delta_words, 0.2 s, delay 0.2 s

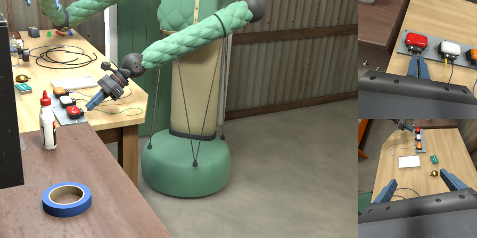R -555 388 1985, 31 63 -71, -84 -18 -52, 110. L -278 629 1479, -70 62 -35, -45 0 89, 4. Camera 668, 2 41 91, 100 -5 0

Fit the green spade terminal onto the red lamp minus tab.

R right 0 tipaway 0 L left 9 up 2 near 4 close 4
